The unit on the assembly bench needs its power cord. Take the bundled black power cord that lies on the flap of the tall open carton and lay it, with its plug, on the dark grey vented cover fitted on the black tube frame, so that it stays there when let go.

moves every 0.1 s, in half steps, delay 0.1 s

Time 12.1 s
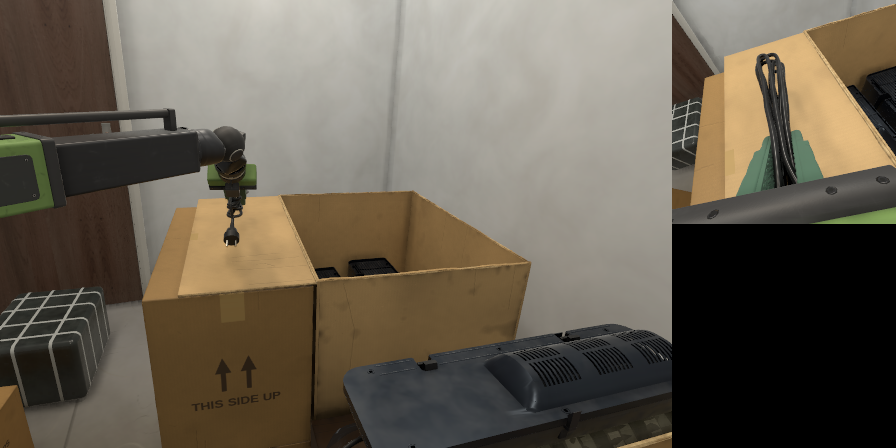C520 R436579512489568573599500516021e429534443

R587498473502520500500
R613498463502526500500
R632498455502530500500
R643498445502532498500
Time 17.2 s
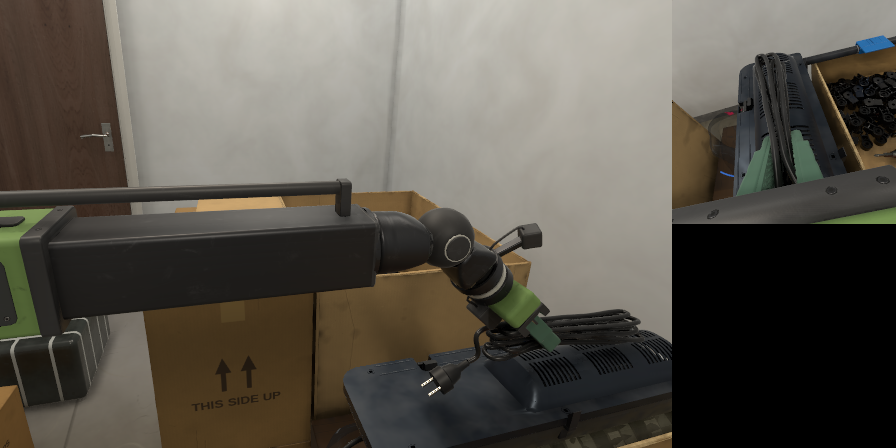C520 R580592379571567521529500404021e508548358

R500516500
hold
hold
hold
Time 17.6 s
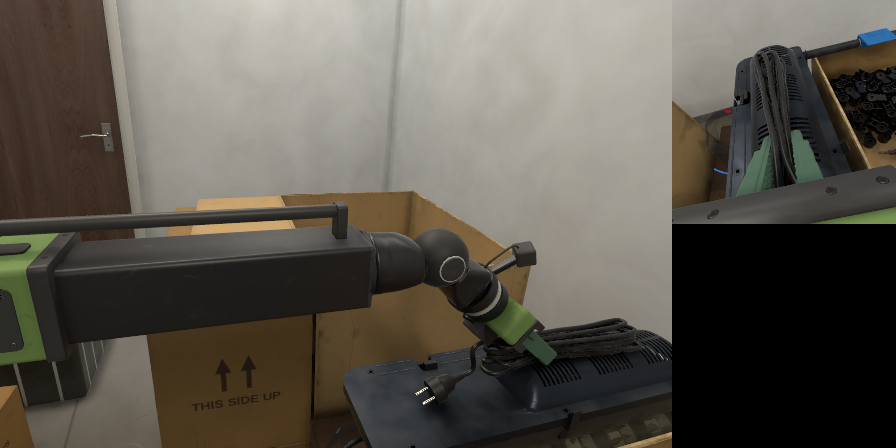C520 R580595379572566522529500404021e508551358

R500500500500500500540
R500500500500500500540
R498500500500500500540
R498500500500500500537
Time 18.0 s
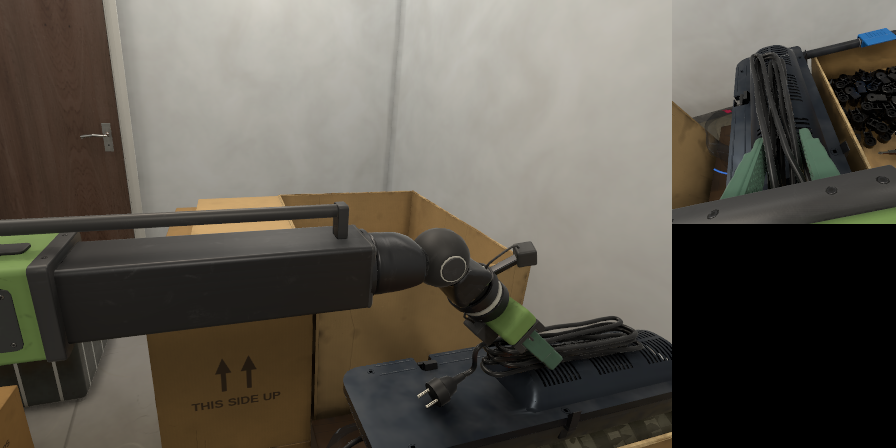C520 R580595379572566522529500404048e508551358

hold
hold
hold
hold
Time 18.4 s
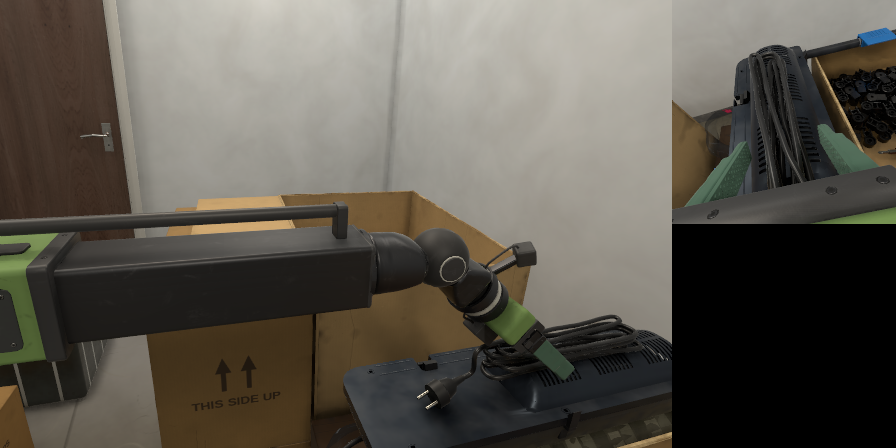C520 R580595379572566522529500404085e508551358

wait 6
R500498500
R500488500e500488500
R500472500e500472502
R500452500e498456500
R500434500e496446499
R500428502e494440499
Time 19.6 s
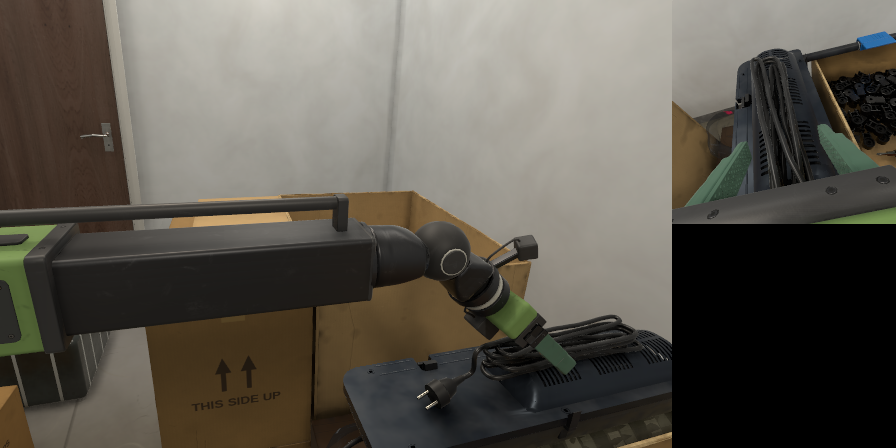C520 R580591379572566522529500404085e508545358

R500430500e496440499
R500430500e496440501
R500432500e498440500
R500432500e498440500
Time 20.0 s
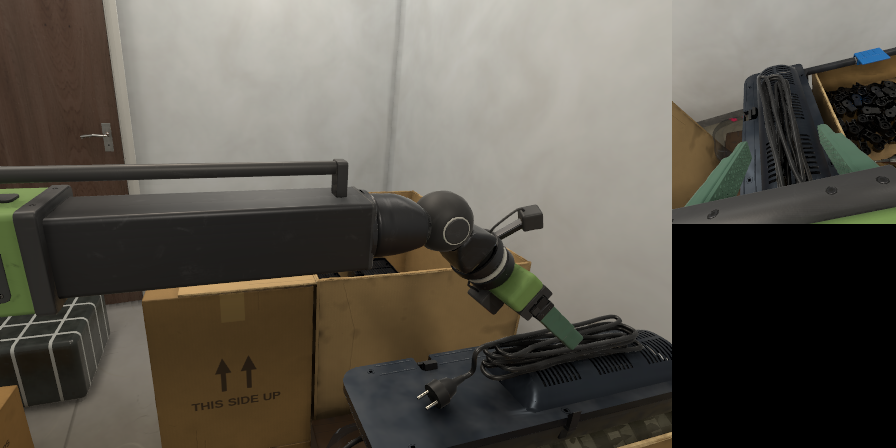C520 R580581379573565522529500404085e507538358

R500440502e502440502
R500452502e507446503
hold
hold
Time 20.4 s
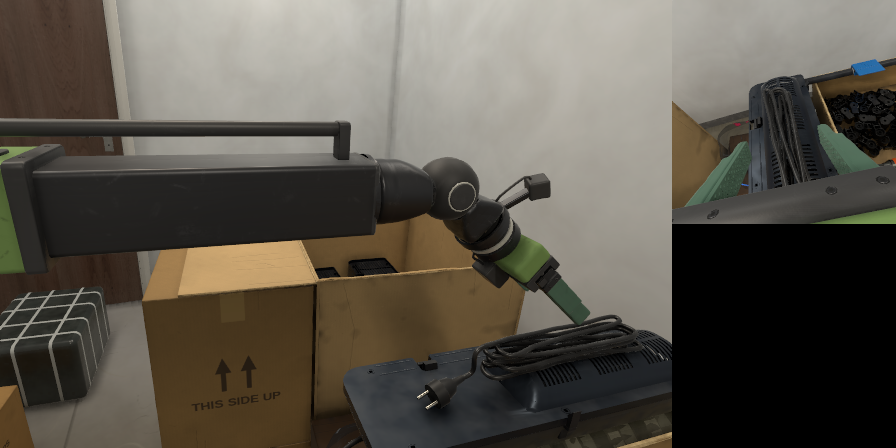C520 R580572379573565522529500404085e507528358

hold
hold
hold
hold
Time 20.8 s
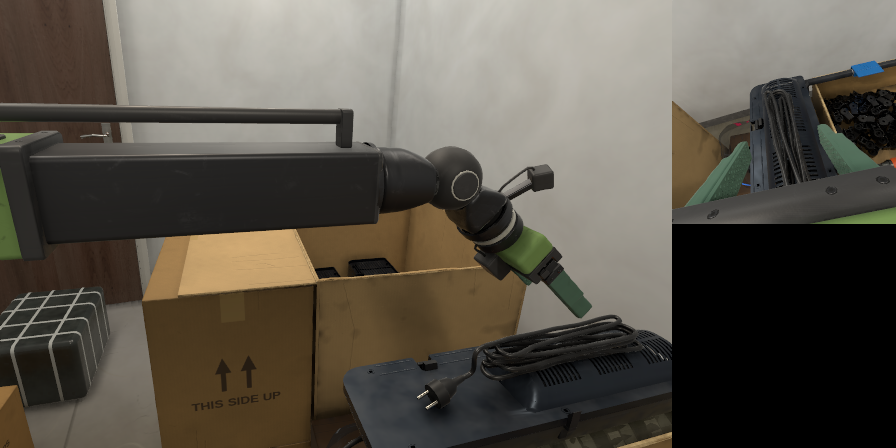C520 R580570379572566522529500404085e508526358

hold
hold
hold
hold
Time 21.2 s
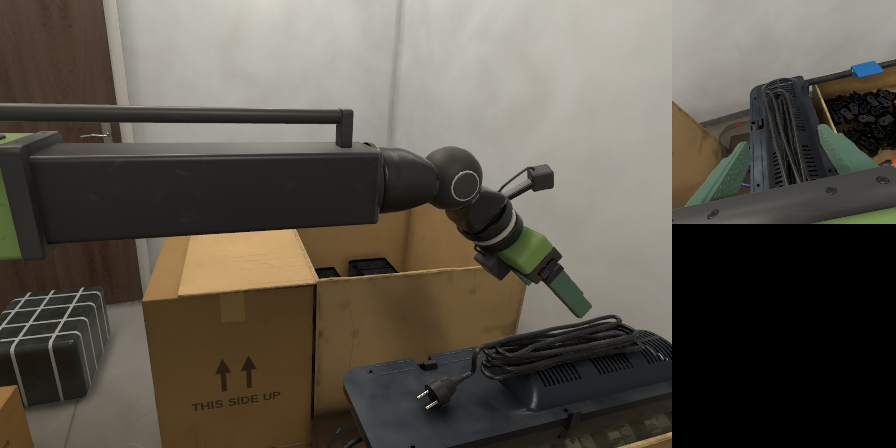C520 R580570379572566522529500404085e508526358

hold
hold
hold
hold
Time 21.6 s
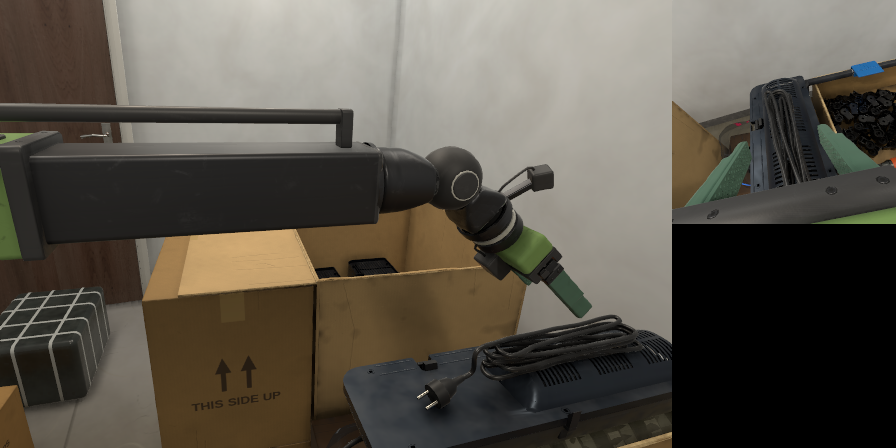C520 R580570379572566522529500404085e508526358

done
